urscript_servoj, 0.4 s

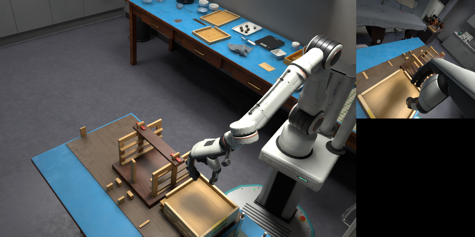R joints 12 8 115 -53 59 77, 551 -191 234, 2 11 -99, 16 -98 -11, 44, tips 21 27 177, 33 92 178, 9 93 178, -14 57 94, -30 55 85. Torso joints 580. Base. Camera 1330 203 1255, -63 -43 -65, -61 79 7
servoj([0.2067, 0.1360, 2.0030, -0.9265, 1.0273, 1.3357])
rq_move(173)
set_thumb([0.021, 0.027, 0.177])
set_index([0.033, 0.092, 0.178])
set_middle([0.009, 0.093, 0.178])
set_ring([-0.014, 0.057, 0.094])
set_little([-0.030, 0.055, 0.085])
set_torso([0.580])
set_base([0.000, 0.000, 0.0000])

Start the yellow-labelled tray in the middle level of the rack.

servoj([0.1019, 0.2185, 1.9600, -0.8785, 1.2895, 1.8069])
rq_move(204)
set_thumb([0.022, 0.043, 0.174])
set_index([0.033, 0.086, 0.177])
set_middle([0.009, 0.086, 0.176])
set_ring([-0.014, 0.057, 0.092])
set_little([-0.030, 0.056, 0.083])
set_base([0.000, 0.000, 0.0002])
